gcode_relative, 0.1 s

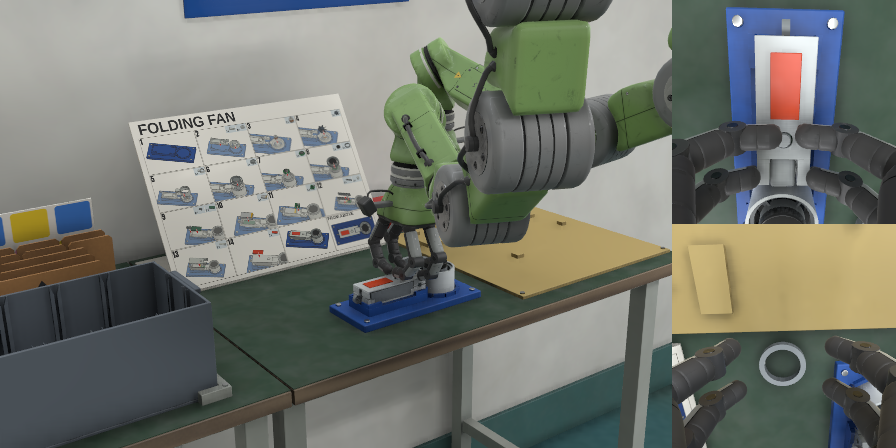R 534 -225 872, 0 0 -100, -98 21 0, 62, tips 19 -39 146, 18 39 146, -18 39 147, -18 -39 146. L 456 -46 826, 3 9 -100, 98 -21 1, 8, tips 19 14 127, 18 -9 125, -18 -24 131, -18 24 131. Base. Camera -369 913 1327, 68 -67 -31, -71 -70 -3

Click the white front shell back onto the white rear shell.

T1 G91 G1 X0.0 Y0.0 Z0.0 A0.0 B0.0 C0.0 S62.5
T2 G91 G1 X-0.1 Y0.3 Z-3.1 A-0.9 B0.2 C0.0 S24.7
T2 M100 (ring) 0.0 -1.0 0.0
